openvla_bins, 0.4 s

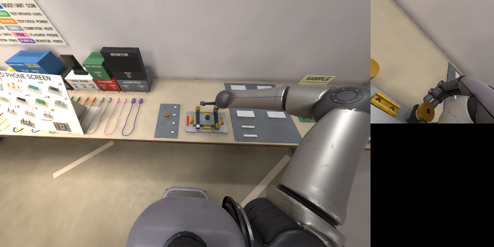R 171 -83 685, 0 53 85, 28 -81 51, 25, tips 7 22 104, 21 57 104, 5 60 105, -9 36 47. Base. Head 2 58. Camera 598, 0 -53 -85

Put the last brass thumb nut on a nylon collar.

128 128 128 128 128 128 122 133 123 129 127 133 129 128 130 128 128 126 134 128 128 128 128 128
